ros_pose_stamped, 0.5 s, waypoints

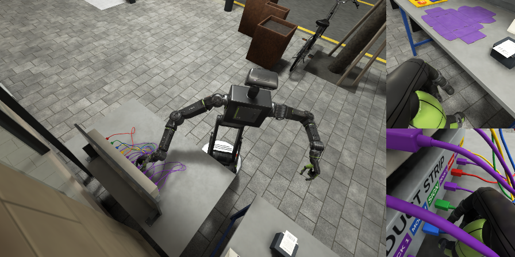R 512 -687 59, 53 -29 -80, -50 -87 -1, 12, tips 15 28 124, 15 66 126, 7 44 74, -10 40 66, -22 39 59. L 398 458 180, 40 -44 -81, -74 -67 0, 18, tips 15 -24 124, 15 -70 125, 7 -43 74, -10 -41 66, -21 -39 59. Base. Camera 952 -314 1310, -57 -3 -82, -16 98 8
right_pose: {position: {x: 0.5121, y: -0.6866, z: 0.0593}, orientation: {x: 0.916, y: -0.246, z: 0.307, w: 0.076}}
right_gripper: {position: 0.0118}
right_thumb: {thumb_x: 0.0147, thumb_y: 0.0280, thumb_z: 0.1244}
right_index: {index_x: 0.0150, index_y: 0.0661, index_z: 0.1257}
right_middle: {middle_x: 0.0065, middle_y: 0.0436, middle_z: 0.0741}
right_ring: {ring_x: -0.0097, ring_y: 0.0401, ring_z: 0.0657}
right_little: {little_x: -0.0215, little_y: 0.0394, little_z: 0.0592}
left_pose: {position: {x: 0.3978, y: 0.4585, z: 0.1799}, orientation: {x: 0.869, y: -0.385, z: 0.286, w: 0.125}}
left_gripper: {position: 0.0178}
left_thumb: {thumb_x: 0.0152, thumb_y: -0.0239, thumb_z: 0.1243}
left_index: {index_x: 0.0152, index_y: -0.0700, index_z: 0.1254}
left_middle: {middle_x: 0.0065, middle_y: -0.0435, middle_z: 0.0739}
left_ring: {ring_x: -0.0097, ring_y: -0.0407, ring_z: 0.0662}
left_little: {little_x: -0.0210, little_y: -0.0391, little_z: 0.0594}
base: {forward: 0.0000, left: 0.0000, turn_left: 0.000}

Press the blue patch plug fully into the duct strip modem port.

right_pose: {position: {x: 0.5141, y: -0.6885, z: 0.0565}, orientation: {x: 0.916, y: -0.245, z: 0.307, w: 0.076}}
right_gripper: {position: 0.0047}
right_thumb: {thumb_x: 0.0147, thumb_y: 0.0330, thumb_z: 0.1244}
right_index: {index_x: 0.0150, index_y: 0.0601, index_z: 0.1257}
right_middle: {middle_x: 0.0065, middle_y: 0.0435, middle_z: 0.0741}
right_ring: {ring_x: -0.0097, ring_y: 0.0401, ring_z: 0.0658}
right_little: {little_x: -0.0213, little_y: 0.0392, little_z: 0.0591}
left_pose: {position: {x: 0.3977, y: 0.4584, z: 0.1800}, orientation: {x: 0.869, y: -0.385, z: 0.286, w: 0.125}}
left_gripper: {position: 0.0175}
left_thumb: {thumb_x: 0.0154, thumb_y: -0.0239, thumb_z: 0.1242}
left_index: {index_x: 0.0151, index_y: -0.0701, index_z: 0.1253}
left_middle: {middle_x: 0.0065, middle_y: -0.0435, middle_z: 0.0740}
left_ring: {ring_x: -0.0097, ring_y: -0.0407, ring_z: 0.0663}
left_little: {little_x: -0.0216, little_y: -0.0391, little_z: 0.0595}
base: {forward: 0.0001, left: 0.0001, turn_left: 0.000}
